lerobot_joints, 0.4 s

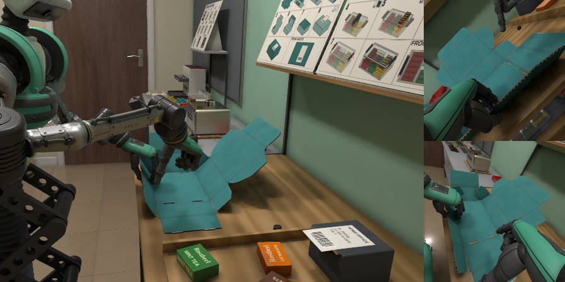R joints 43 74 -40 120 94 -56 -3, 432 -188 124, -18 20 -96, 73 68 0, 71, tips 15 -12 123, 16 104 124, 6 43 74, -10 40 66, -21 39 59. L joints 22 26 -58 130 -11 -87 51, 384 1 30, 14 0 -99, -97 19 -14, 8, tips 15 -34 124, 21 -59 126, 4 -54 125, -13 -56 121, -27 -58 109. Torso joints 216. Base. Camera 313 -1041 459, 24 93 -28, 97 -24 3
{"right_j1.pos": 42.6, "right_j2.pos": 73.8, "right_j3.pos": -39.9, "right_j4.pos": 120.0, "right_j5.pos": 93.7, "right_j6.pos": -55.9, "right_j7.pos": -3.4, "right_grip.pos": 74, "right_thumb_x.pos": 14.6, "right_thumb_y.pos": -11.9, "right_thumb_z.pos": 122.9, "right_index_x.pos": 15.5, "right_index_y.pos": 104.2, "right_index_z.pos": 124.2, "right_middle_x.pos": 6.0, "right_middle_y.pos": 43.5, "right_middle_z.pos": 74.4, "right_ring_x.pos": -9.6, "right_ring_y.pos": 39.8, "right_ring_z.pos": 66.1, "right_little_x.pos": -21.3, "right_little_y.pos": 39.2, "right_little_z.pos": 59.4, "left_j1.pos": 22.4, "left_j2.pos": 25.7, "left_j3.pos": -58.3, "left_j4.pos": 129.8, "left_j5.pos": -11.2, "left_j6.pos": -86.6, "left_j7.pos": 51.3, "left_grip.pos": 8, "left_thumb_x.pos": 15.1, "left_thumb_y.pos": -33.8, "left_thumb_z.pos": 124.2, "left_index_x.pos": 21.3, "left_index_y.pos": -58.9, "left_index_z.pos": 125.8, "left_middle_x.pos": 4.0, "left_middle_y.pos": -54.3, "left_middle_z.pos": 125.5, "left_ring_x.pos": -12.7, "left_ring_y.pos": -55.9, "left_ring_z.pos": 121.3, "left_little_x.pos": -27.4, "left_little_y.pos": -57.8, "left_little_z.pos": 109.3, "t1.pos": 216.3, "forward.pos": 0.0, "left.pos": 0.0, "turn_left.pos": 0.0}

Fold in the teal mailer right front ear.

{"right_j1.pos": 32.8, "right_j2.pos": 87.1, "right_j3.pos": -39.6, "right_j4.pos": 127.0, "right_j5.pos": 106.0, "right_j6.pos": -43.5, "right_j7.pos": -11.6, "right_grip.pos": 74, "right_thumb_x.pos": 14.7, "right_thumb_y.pos": -12.1, "right_thumb_z.pos": 122.9, "right_index_x.pos": 15.1, "right_index_y.pos": 104.6, "right_index_z.pos": 124.2, "right_middle_x.pos": 5.9, "right_middle_y.pos": 43.5, "right_middle_z.pos": 74.2, "right_ring_x.pos": -9.7, "right_ring_y.pos": 39.8, "right_ring_z.pos": 65.9, "right_little_x.pos": -21.1, "right_little_y.pos": 39.2, "right_little_z.pos": 59.4, "left_j1.pos": 22.8, "left_j2.pos": 25.4, "left_j3.pos": -58.0, "left_j4.pos": 129.2, "left_j5.pos": -10.8, "left_j6.pos": -86.2, "left_j7.pos": 51.1, "left_grip.pos": 0, "left_thumb_x.pos": 15.0, "left_thumb_y.pos": -41.0, "left_thumb_z.pos": 123.4, "left_index_x.pos": 21.3, "left_index_y.pos": -54.9, "left_index_z.pos": 124.8, "left_middle_x.pos": 3.9, "left_middle_y.pos": -50.3, "left_middle_z.pos": 124.8, "left_ring_x.pos": -12.7, "left_ring_y.pos": -49.3, "left_ring_z.pos": 121.4, "left_little_x.pos": -27.7, "left_little_y.pos": -51.1, "left_little_z.pos": 109.4, "t1.pos": 216.3, "forward.pos": -0.1, "left.pos": 0.0, "turn_left.pos": 0.0}
